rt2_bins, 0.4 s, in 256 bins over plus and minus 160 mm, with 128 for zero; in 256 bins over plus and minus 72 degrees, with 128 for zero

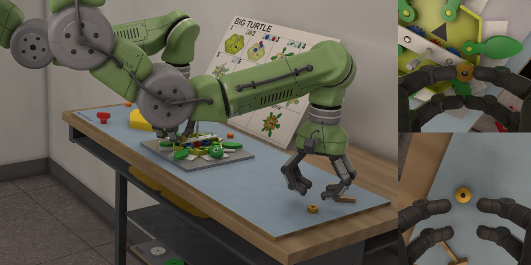R 500 -362 36, 0 0 -100, -49 87 0, 27, tips 18 -21 130, 18 21 131, -18 22 131, -18 -21 131. L 422 20 41, 0 0 -100, -88 -47 0, 15, tips 19 15 131, 18 -16 131, -18 -8 127, -18 7 127. Base. Camera -344 -1142 522, 55 77 -31, 82 -57 5

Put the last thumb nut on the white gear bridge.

0 128 128 128 128 128 128 201 128 128 128 128 128 128 128 128 128 128 128 128 125 126 127 128 128 152 225 128 133 130 128 121 131 128 127 128 128 129 128 128 128 128
